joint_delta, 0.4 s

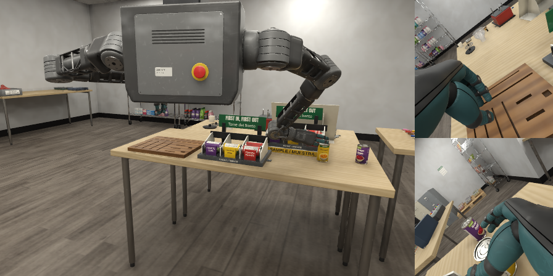R joints 80 41 -132 84 -144 103 50, 539 -494 117, 71 -65 -28, -68 -73 -4, 71, tips 15 4 124, 24 90 126, 7 90 126, -10 40 66. L joints 46 77 -57 122 50 -51 42, 519 300 222, 10 -4 -99, -97 20 -10, 16, tips 15 -31 125, 24 -62 126, 6 -62 126, -10 -40 66. Torso joints 398. Base. Camera -834 -244 431, 95 21 -24, 21 -98 0

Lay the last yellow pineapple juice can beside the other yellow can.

R488498467466447487513501t500500500i500500500m500500500r500500500 Lt500500500m500500500r500500500
